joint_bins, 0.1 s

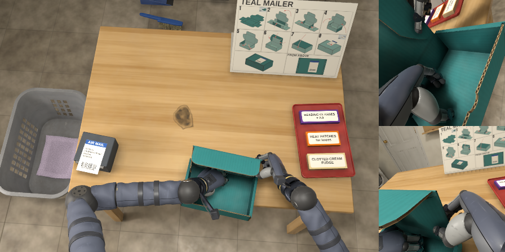R joints 7 45 -16 121 49 -48 62, 502 -159 861, 13 76 -64, 98 -18 0, 1, tips 15 29 123, 23 45 124, 6 45 123, -10 42 56, -22 42 51. L joints 59 25 -88 109 34 -61 46, 444 -47 757, 0 0 -100, -70 71 0, 55, tips 15 -12 125, 24 -82 125, 6 -81 125, -10 -40 66, -22 -39 60. Torso joints 627. Base. Camera 95 11 2124, 39 3 -92, 5 -100 -1

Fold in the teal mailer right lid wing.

128 128 128 128 128 128 128 0 128 128 128 128 128 128 128 128 128 128 128 128 128 128 128 128 128 128 128 128 128 128 106 128 128 128 128 128 128 128 128 128 128 128 128 128 128 128 128 128 128 128
